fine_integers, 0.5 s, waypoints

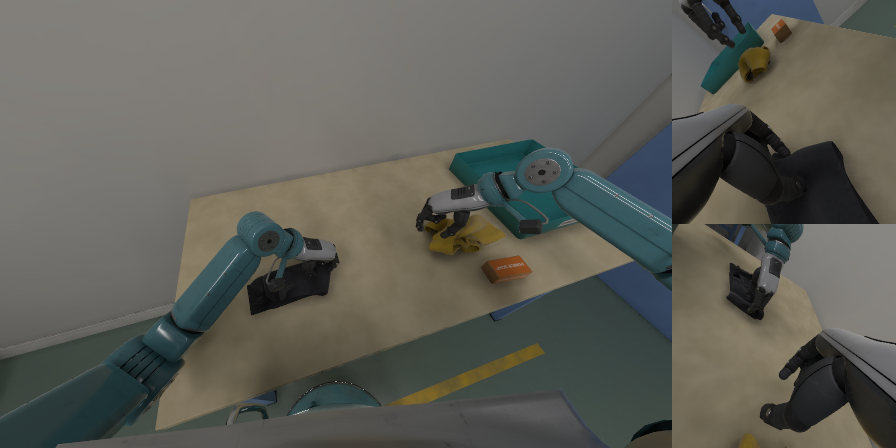R 451 -261 928, 1 2 -100, 42 91 3, 23, tips 15 21 124, 15 74 125, 7 44 74. L 425 6 821, 0 0 -100, -30 95 0, 17, tips 15 -24 124, 15 -69 125, 7 -44 74. Base. Head -5 51. Camera 149 -6 1344, 63 -5 -77, -8 -100 0
45096,-26109,92806,6735,30597,410,2287,1506,2077,12418,1500,7370,12533,651,4360,7419,42476,553,82080,4762,-31029,65,1671,1523,-2438,12444,1528,-6857,12522,668,-4361,7394,0,0,0,-847,8828

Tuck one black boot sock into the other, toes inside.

45123,-26110,92802,6735,30600,408,2225,1507,2087,12419,1496,7373,12530,649,4327,7350,42238,1221,81886,4754,-31016,94,622,1506,-3099,12444,1522,-6065,12542,666,-4363,7406,5,5,-2,-847,8828
